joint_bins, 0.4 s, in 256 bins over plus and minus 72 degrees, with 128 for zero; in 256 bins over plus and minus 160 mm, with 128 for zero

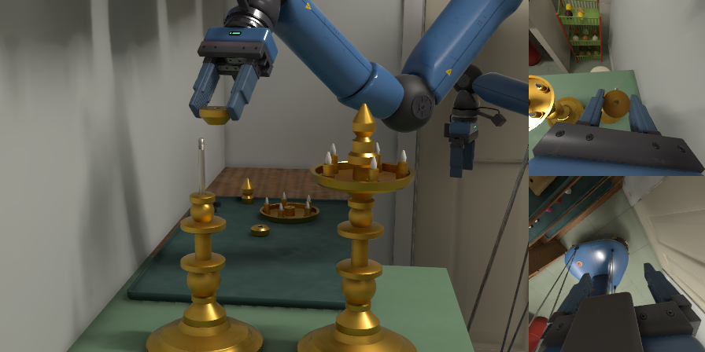R joints 0 -26 132 0 -106 0, 272 -215 843, 0 0 -100, 0 -100 0, 94. L joints 54 34 98 -28 -94 -150, 353 777 1105, -7 71 -70, 99 10 0, 44. Torso joints 693. Base. Camera -180 1589 1230, 48 -85 -22, -87 -49 0

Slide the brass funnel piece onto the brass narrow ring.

128 128 128 128 128 128 255 131 132 121 130 132 128 91 128 128 128 128
